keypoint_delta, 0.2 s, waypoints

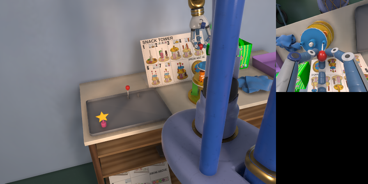R 283 402 1066, 14 99 -9, -86 17 49, 20, tips 0 -17 146, 15 9 147, -17 9 146. Base. Camera 711, -4 52 85, 100 7 0

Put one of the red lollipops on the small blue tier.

R503503500489502507514497493t500506497i492494496m507495497 B500500500
